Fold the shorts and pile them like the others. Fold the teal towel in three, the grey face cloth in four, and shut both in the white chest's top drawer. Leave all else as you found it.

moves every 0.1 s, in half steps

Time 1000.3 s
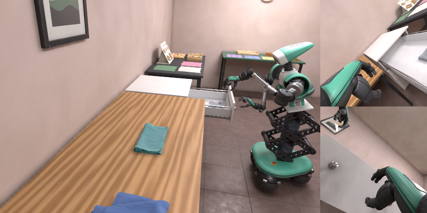C523 R714720802408533519468406507051t515514625i524579625m506580625r490540566l479539559e792669843 L650651718475596515581530449044t515483625i524424625m506424625r490460566l479461559e714635619

B500569500
B500572501
B500574501
B500575500
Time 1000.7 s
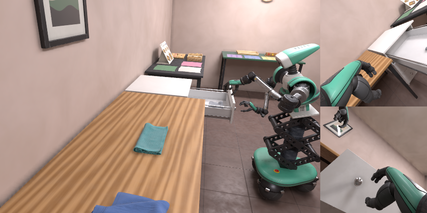C523 R707720771408533519468406507051t515514625i524579625m506580625r490540566l479539559e785669815 L644651687475596515581530449044t515483625i524424625m506424625r490460566l479461559e708635591

B500575500
B500575500
B500575501
B500574500
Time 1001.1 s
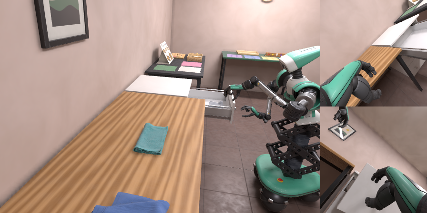C523 R701720741408533519468406507051t515514625i524579625m506580625r490540566l479539559e779669786 L637651657475596516581530449044t515483625i524424625m506424625r490460566l479461559e701635561

B500573500
B500571500
B500568501
B500564501
